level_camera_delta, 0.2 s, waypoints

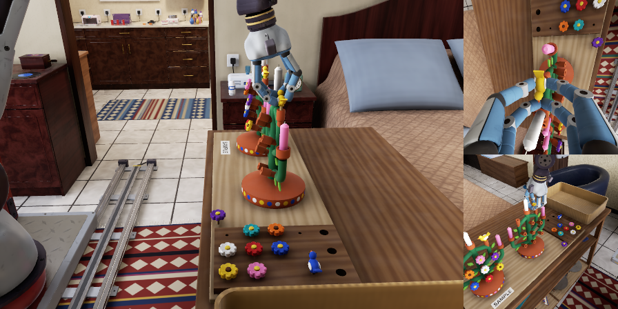R 104 225 786, 28 96 3, -96 28 -5, 12, tips 18 -14 146, 18 14 146, -18 6 143, -18 -6 143. Base. Camera 512, 0 42 91, 100 1 0

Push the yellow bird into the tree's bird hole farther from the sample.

R500505500500500500488t500512495i500481492m500491495r500509495 B500500500
